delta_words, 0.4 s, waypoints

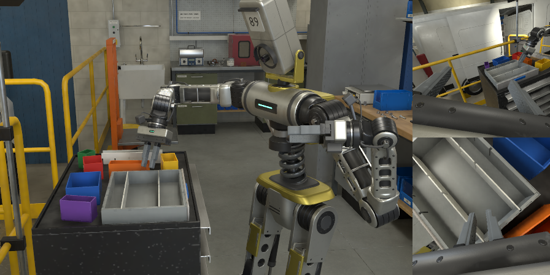R -193 500 1479, -20 89 -41, -91 -2 41, 20. L 213 300 1108, -98 7 20, 21 41 89, 110. Base. Camera 586, 0 27 96, 100 0 0

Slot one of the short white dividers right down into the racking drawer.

R left 39 up 4 away 99 tipnear 1 cw 27 tipleft 1 L right 0 B500500500
